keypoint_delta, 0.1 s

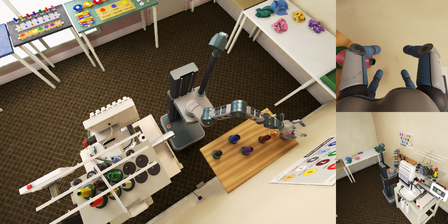R 989 1172 327, 95 24 -19, 3 -69 -73, 84, tips 0 -52 158, 52 0 158, 0 51 158, -52 0 157. Base. Camera 1338, 1 93 38, 100 -1 0

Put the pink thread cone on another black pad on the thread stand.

R497523498500497496499503503t500500500i500500500m500499501r500500501 B500500500
